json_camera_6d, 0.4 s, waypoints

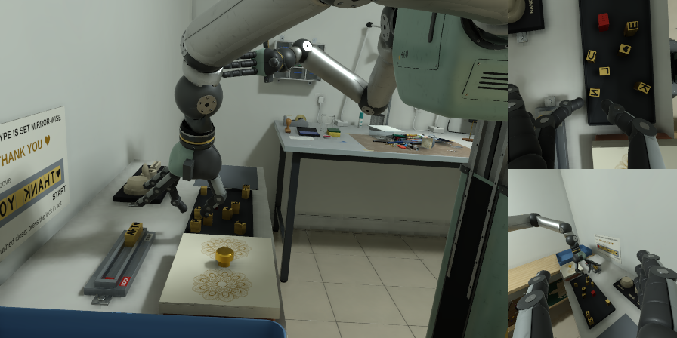R -12 -277 1075, -45 28 -85, -89 -7 45, 126, tips 0 -75 145, 23 74 147, 0 74 147, -23 74 147. L -115 73 778, -12 82 56, 98 20 -9, 25, tips 0 22 145, 23 -103 129, 0 -20 147, -23 -96 135. Base. Camera 1152, 7 -96 -27
{"right": {"position": [-0.012, -0.277, 1.075], "rotation": [-0.070, -0.958, -0.279, -0.891, -0.066, 0.449], "gripper": 0.126, "thumb": [0.000, -0.075, 0.145], "index": [0.023, 0.074, 0.147], "middle": [0.000, 0.074, 0.147], "ring": [-0.023, 0.074, 0.147]}, "left": {"position": [-0.115, 0.073, 0.778], "rotation": [0.182, -0.537, 0.823, 0.976, 0.198, -0.086], "gripper": 0.025, "thumb": [0.000, 0.022, 0.145], "index": [0.023, -0.103, 0.129], "middle": [0.000, -0.020, 0.147], "ring": [-0.023, -0.096, 0.135]}, "base": [0.000, 0.000, 0.000]}

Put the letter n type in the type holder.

{"right": {"position": [-0.013, -0.277, 1.076], "rotation": [-0.069, -0.958, -0.280, -0.891, -0.067, 0.450], "gripper": 0.126, "thumb": [0.000, -0.075, 0.145], "index": [0.023, 0.074, 0.147], "middle": [0.000, 0.074, 0.147], "ring": [-0.023, 0.074, 0.147]}, "left": {"position": [-0.114, 0.098, 0.798], "rotation": [0.201, -0.553, 0.809, 0.974, 0.203, -0.103], "gripper": 0.025, "thumb": [0.000, 0.022, 0.145], "index": [0.023, -0.102, 0.129], "middle": [0.000, -0.019, 0.147], "ring": [-0.023, -0.101, 0.129]}, "base": [0.000, 0.000, 0.000]}
